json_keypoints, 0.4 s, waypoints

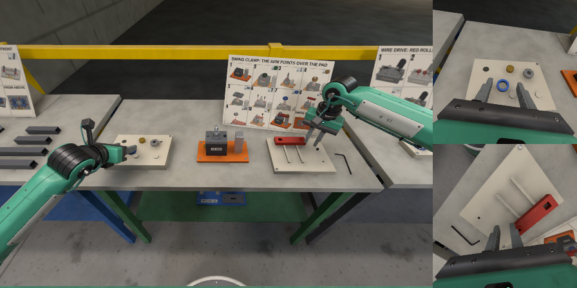R 613 -356 893, 0 1 -100, 58 82 1, 22. L 578 327 897, 79 -13 -60, -17 -99 0, 54. Base. Head 0 46. Camera 135 0 1373, 69 0 -72, 0 -100 0
{"right": {"points": [613.6, -357.8, 1012.9, 601.3, -373.5, 892.7, 625.5, -339.3, 893.1]}, "left": {"points": [482.6, 342.6, 968.6, 571.5, 290.2, 897.1, 583.7, 362.8, 897.0]}, "base": [0.0, 0.0, 0.000], "head": [0.000, 0.802]}

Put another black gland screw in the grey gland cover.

{"right": {"points": [617.2, -400.5, 995.3, 618.0, -420.5, 875.1, 617.9, -378.6, 875.4]}, "left": {"points": [482.6, 342.6, 968.5, 571.5, 290.2, 897.1, 583.7, 362.8, 896.8]}, "base": [-0.1, 0.1, 0.000]}
